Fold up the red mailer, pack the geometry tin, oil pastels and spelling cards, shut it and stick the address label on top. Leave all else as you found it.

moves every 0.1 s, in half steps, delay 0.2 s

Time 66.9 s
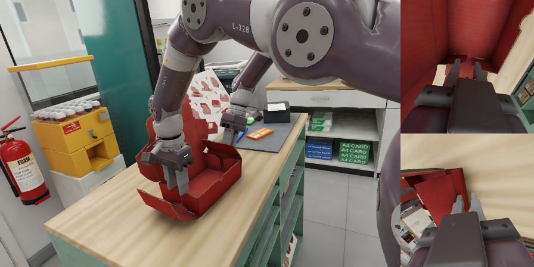C521 R511591435464588468554548570020e568497415 L475592390496600504576506435034e509489346

R497498496
hold
hold
R495480495500502500503
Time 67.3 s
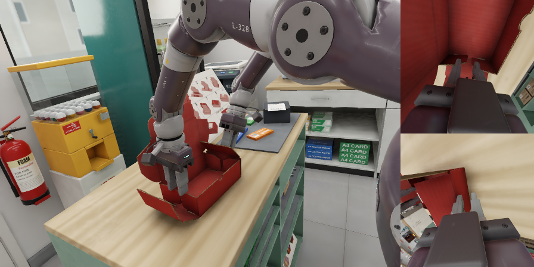C521 R510591434463587468553548569020e568496415 L475592390495600505576507435030e510488346

R493464493500504500518
R491464489
R490480483500500498520
R489502474499496496500
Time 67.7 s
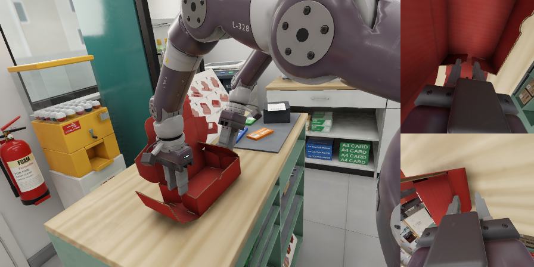C521 R510587434462587469554548569038e568493413 L475592390495600505576507435029e510488346

R483520463497496494485
R477518461497498494500
R478510465499498496500
R483502474498498498500
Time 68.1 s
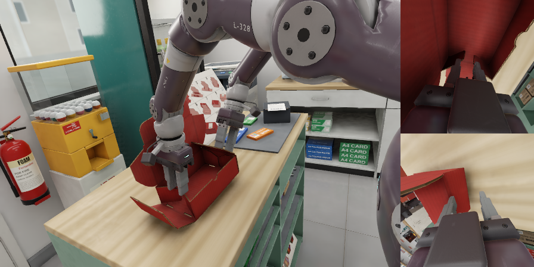C521 R508586430465588467554547569051e566492411 L475592390494600504576507435031e510489346

R490500483
R493500489
hold
hold
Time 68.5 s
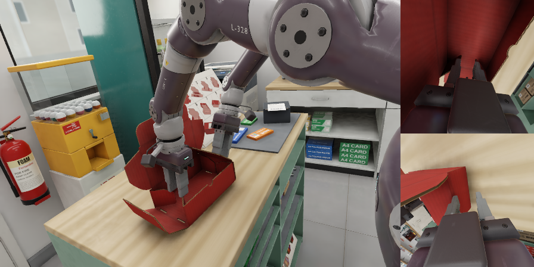C521 R505588425468588466555546570041e563493409 L475593390495600504576506435031e510489346

hold
R501506496 L502510498
R504514501
R507518505 L504512501
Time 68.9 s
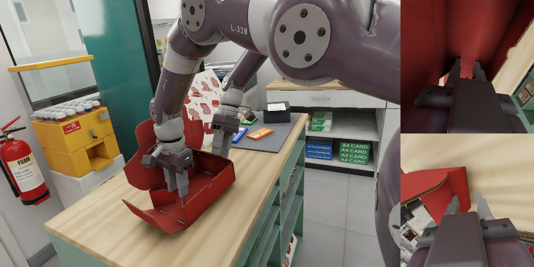C521 R505588425468588466555547570041e563493409 L475594390495600504576506435031e510489346

R511518512 L502512500
R521518523
R532520535 L501510496
R541524544
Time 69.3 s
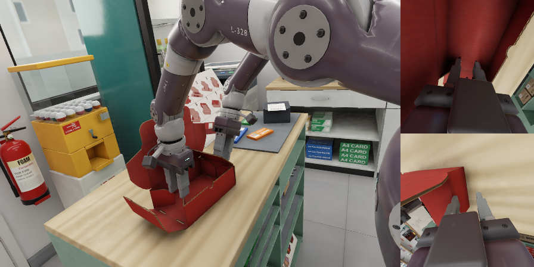C521 R506591426467588466555547570042e564496410 L475594390495600504576506435030e510490347

R542522546502498500500
R541490538510488499500
R539454523520476499500
R530418500533460498500
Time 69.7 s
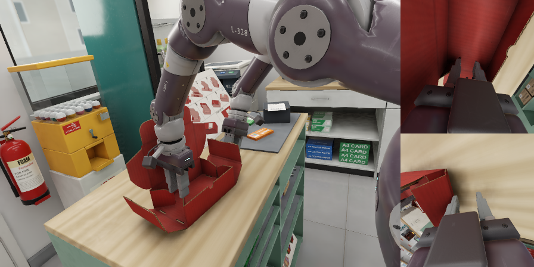C521 R514596436467588466554547570042e568500416 L475594390495600504576506435030e509490347

R521398479541446497503
R506410467539442495500
R493436465535438493503
R479458463536428491500
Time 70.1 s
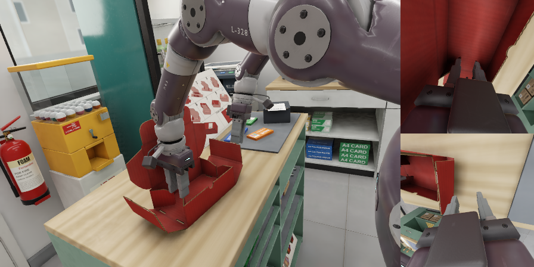C521 R521581437475594479531529591045e571482410 L475594390495600504576506435030e509490347

R465472457538418489500
R456488454534416488500
R452502455528420490504
R445524458519426492500
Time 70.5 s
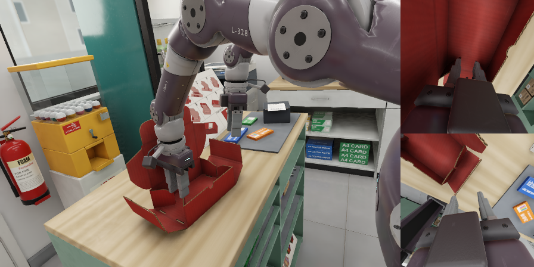C521 R518571429488599496480502598048e568473398 L475594390495600504576506435030e509490347

R444546464509438493500
R455556478501458494500
R471554490497478496500
R486536498498492498500
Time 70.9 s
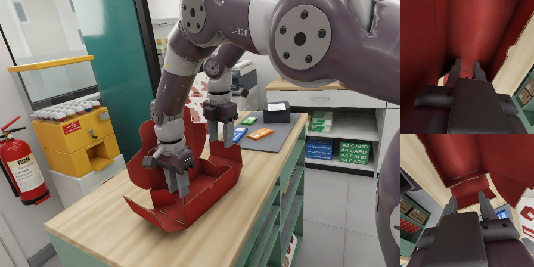C521 R506576421494600506431492572052e559479391 L475594390495600504576506435030e509490347

R496518499498498500500
hold
hold
hold
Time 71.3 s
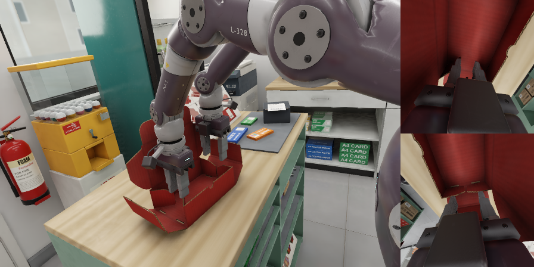C521 R502585420496600504424495564052e554488392 L475594390495600504576506435030e510490347

R502516498497502496500
R504532499493504491500
R504530499
R502520498
